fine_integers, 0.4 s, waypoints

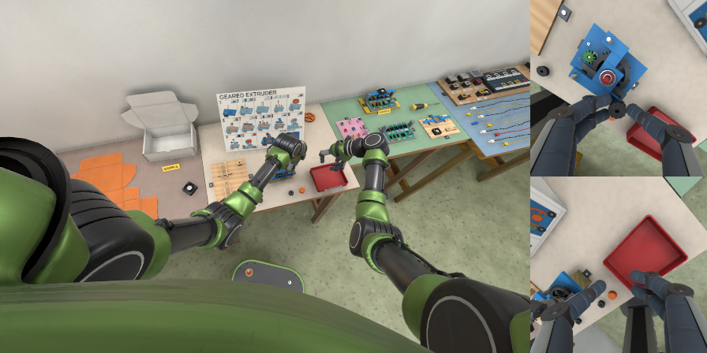R 625 -148 132, 5 21 -98, -22 -95 -21, 33, tips 0 -26 146, 12 24 147, -12 24 147. L 586 0 117, -2 1 -100, 85 -52 -2, 21, tips 0 19 144, 12 -18 145, -12 -19 146. Base. Head 13 63. Camera 96 13 964, 44 10 -89, 22 -98 0
62537,-14831,13208,-29097,3308,-381,3312,0,-2596,14577,1152,2416,14667,-1151,2436,14650,58591,38,11700,-27194,-15313,210,2070,0,1947,14418,1151,-1805,14540,-1151,-1862,14602,0,0,0,2234,11041

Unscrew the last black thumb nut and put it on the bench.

62545,-14832,13195,-29097,3309,-374,3280,0,-2605,14582,1152,2421,14674,-1152,2413,14642,58485,56,11776,-30967,-3337,68,2049,0,1921,14420,1152,-1790,14547,-1152,-1851,14597,2,-6,-1,2234,11041
